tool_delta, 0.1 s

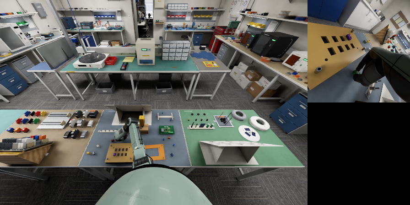R -288 907 429, -7 98 16, -91 0 -41, 2, tips 20 40 148, 22 71 149, 8 53 89, -14 48 79. Base. Head 0 45. Camera 933, 0 71 71, 100 0 0

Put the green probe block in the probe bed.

R499500499500500500498t501507498i501494498m500500496r500500496 B500500500 E500500
